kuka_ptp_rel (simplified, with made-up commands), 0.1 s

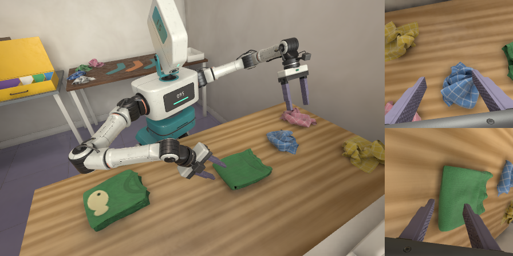R joints 86 61 -79 105 -70 60 -119, 506 -143 863, 23 64 -73, 27 68 68, 57. L joints 113 48 -85 75 -84 87 10, 611 296 1011, 44 -16 -88, -34 -94 0, 91. Torso joints 195. Base. Camera 822 -549 1450, -60 55 -59, 70 71 -6

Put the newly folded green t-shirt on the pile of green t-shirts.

R: PTP_REL {A1 0.18, A2 -1.62, A3 -0.72, A4 -0.74, A5 -1.21, A6 0.24, A7 0.78}
L: PTP_REL {A1 0.02, A2 -0.08, A3 -0.01, A4 -0.10, A5 0.00, A6 0.03, A7 -0.02}
